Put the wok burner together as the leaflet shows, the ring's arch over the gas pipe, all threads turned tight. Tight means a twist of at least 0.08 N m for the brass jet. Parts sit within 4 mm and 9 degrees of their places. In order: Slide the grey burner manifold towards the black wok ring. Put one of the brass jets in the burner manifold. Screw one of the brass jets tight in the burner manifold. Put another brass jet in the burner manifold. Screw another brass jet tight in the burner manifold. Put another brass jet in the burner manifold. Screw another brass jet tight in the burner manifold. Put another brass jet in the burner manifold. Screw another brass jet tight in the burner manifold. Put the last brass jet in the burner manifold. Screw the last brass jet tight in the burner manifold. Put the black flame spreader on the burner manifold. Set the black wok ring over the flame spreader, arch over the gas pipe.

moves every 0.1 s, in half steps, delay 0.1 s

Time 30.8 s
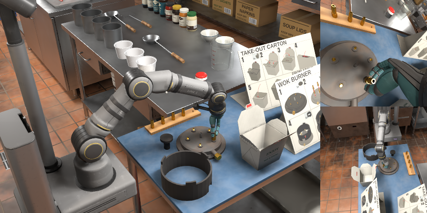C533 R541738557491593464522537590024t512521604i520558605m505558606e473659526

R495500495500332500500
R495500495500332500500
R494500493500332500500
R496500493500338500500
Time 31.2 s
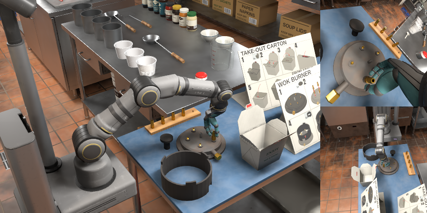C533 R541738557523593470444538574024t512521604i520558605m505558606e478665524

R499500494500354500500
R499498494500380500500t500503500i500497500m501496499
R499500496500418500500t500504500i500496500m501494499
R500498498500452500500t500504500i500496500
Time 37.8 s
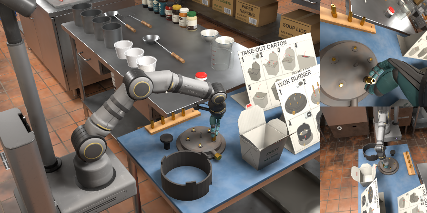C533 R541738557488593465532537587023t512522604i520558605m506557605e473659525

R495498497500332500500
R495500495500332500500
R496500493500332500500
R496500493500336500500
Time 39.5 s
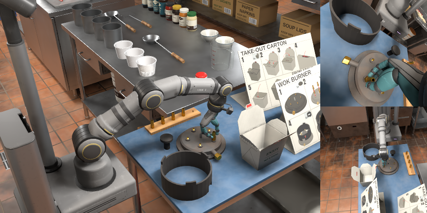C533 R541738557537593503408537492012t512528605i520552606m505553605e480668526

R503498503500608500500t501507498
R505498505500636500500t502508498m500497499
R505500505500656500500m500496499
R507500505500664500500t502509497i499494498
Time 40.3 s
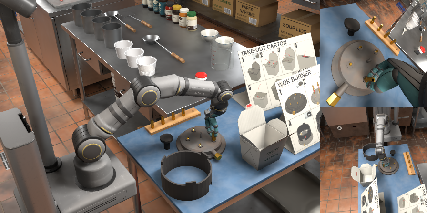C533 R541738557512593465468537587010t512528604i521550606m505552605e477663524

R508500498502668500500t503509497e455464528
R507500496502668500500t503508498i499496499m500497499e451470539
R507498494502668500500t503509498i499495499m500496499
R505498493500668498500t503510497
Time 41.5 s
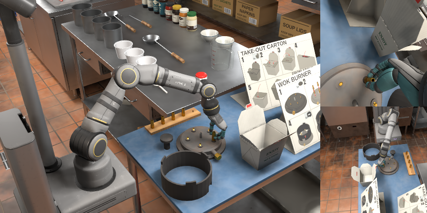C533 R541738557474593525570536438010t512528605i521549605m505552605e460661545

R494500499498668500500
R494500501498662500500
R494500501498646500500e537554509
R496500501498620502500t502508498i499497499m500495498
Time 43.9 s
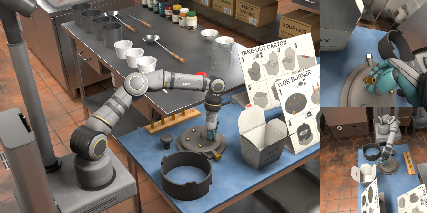C533 R541738557512594532466534412024t513521605i520558606m505557606e466673550

R506500501500336500500
R504500501500334500500
R505498503500332500500e484446464
R505498503500332500500
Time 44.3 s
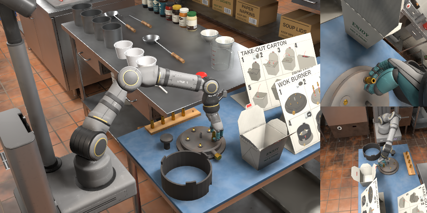C533 R541738557484594531541535416024t513521605i520558606m505557606e461665548

R505498503500332500500
R503498505500332500500
R501498506500332500500
R499498506502332500500
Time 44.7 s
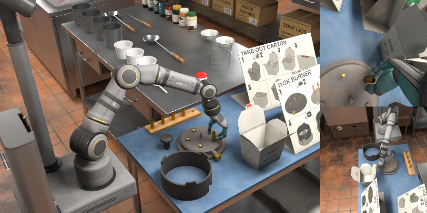C533 R541738557465593508591536478024t513521605i520558606m505557606e462658540

R499496506502332500500
R497496505502332500500
R497496503500332500500
R497498503500332500500
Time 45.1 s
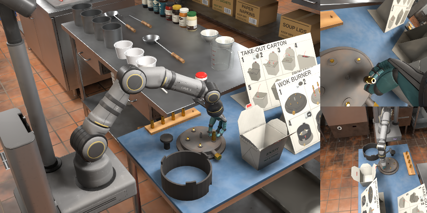C533 R541738557471593477574537556024t513521605i520558606m505557606e467656530

R496498501500332502500
R494498499500332502500e543540483
R493500497500332502500
R493500497500332500500
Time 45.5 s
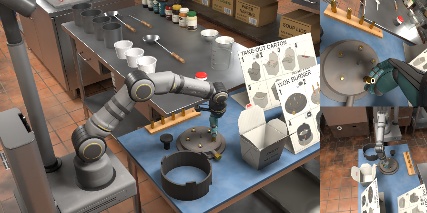C533 R541738557499593463504537593024t513521605i520558606m505557606e474660524

R495500495500332500500
R494500493500332500500
R496498493500336500500
R499498494500352500500
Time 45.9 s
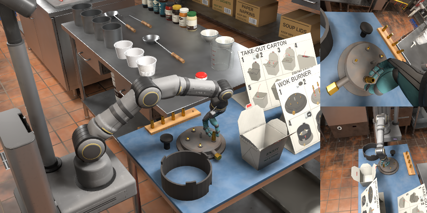C533 R541738557528593476431537561024t513521605i520558606m505557606e479666524

R499498494500376500500t500504500i500496500m501497500
R499500496500414500500t500506500i500494500m501495500
R500500498500450500500i500494500m500494500
Rt500506500i500494500m500494500
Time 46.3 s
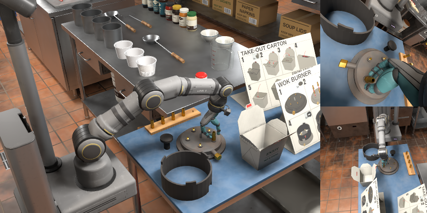C533 R541738557538593500407537501019t513524605i520555606m506555606e480668525

R500500500500492500500t500505500i500494500m500499500
Rt500502499i500498499m500498499
R502500500t500506498i499497499m500496498
Rt501508497i499496498m500494498
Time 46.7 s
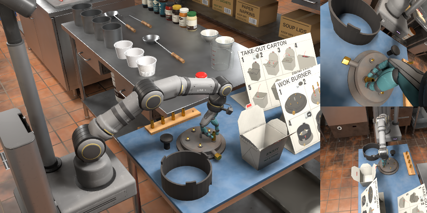C533 R541738557537593504408537492013t513527605i520551606m506553606e480668525

hold
R502498500500504500500
R502500502498530500500t500507498
R502500502498562500500
R505500505498602500500t500508497m499494497
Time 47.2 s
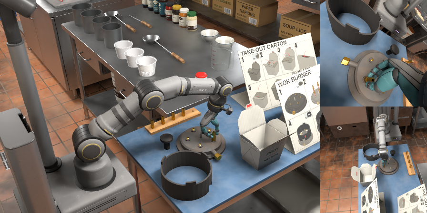C533 R541738557537593501407537498012t513528604i520551605m506553606e480668525

R505500505500634500500t500509497i499495498m499493497
R507500505500654500500t501510497
R507500505500664500500e481468496
R509500504500668500500m500492497
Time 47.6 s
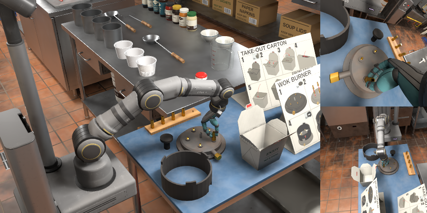C533 R541738557532593481420537547011t513528604i520551605m505553606e480667524

R509500502500670500500
R511498502502670500500
R510498498502670500500
R509498496502668500500
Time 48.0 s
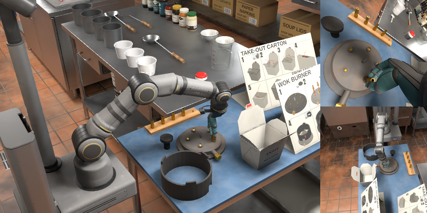C533 R541738557501593463496537593011t513528604i520550605m506553606e476662524

R507498496502668500500
R507500494502668498500
R505500493500668498500
R505498493500668498500e452496563
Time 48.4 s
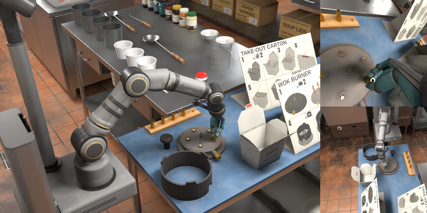C533 R541738557475593473562537570011t513528604i520550605m506553606e470656528

R502498491500668498500
R500498492500668498500
R498498492500668498500
R499498494500668498500
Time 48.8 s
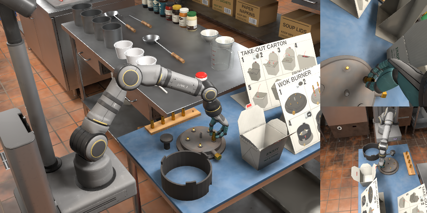C533 R541738557464593506592536486011t513528604i520550605m506553606e463656537

R497498495498668498500
R495498497498668498500
R495500497498668500500
R494500499498668500500
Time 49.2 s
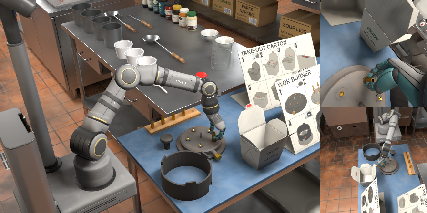C533 R541738557483594531548535420011t512528604i520549605m506553606e460662546

R494500501498666500500
R494500501498650502500
R497500503498626502500t503508498i500498500m499493497
R498500502500586502500t501502499i500499500m500497499e526534499
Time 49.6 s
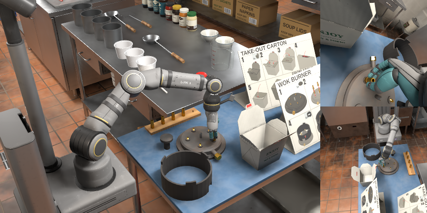C533 R541738557511594532472534410011t511529604i520549605m506554606e465671550

R498500502500550502500t500499500i500500499m500501500
Rt500498500i500501499
Rt500498500i500502500m500502500
Rt500497500i500502500m500502500
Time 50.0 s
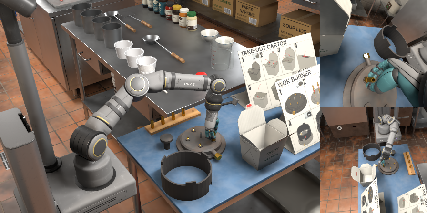C533 R541738557520594528447534422013t511527604i521551605m506555606e468675550

Rt500494500i500506500m500506499
Rt501494500i499507500m500504499
R502500498t502495500
R502500498500496500500
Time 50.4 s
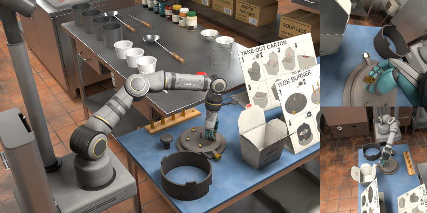C533 R541738557520594528447534423024t511522604i520557605m506560605e468675550

R501502496502474500500m500499500
R501502496502446500500
R503502495502406500500
R506502499502374500500
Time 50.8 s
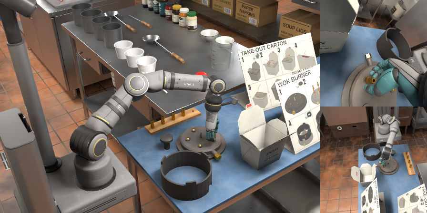C533 R541738557515594531459535416026t513520604i520559605m506559605e467674550

R508504498502352500500
R506504501500344500500
R506504501500340500500
R505502503500338500500
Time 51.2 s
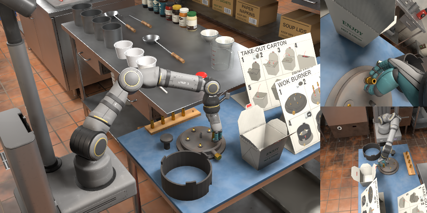C533 R542739557490593534527536411026t513520604i520559605m506559605e463668549

R505502503500338500500
R503502505500338500500
R501502506500338500500
R501504506500338502500
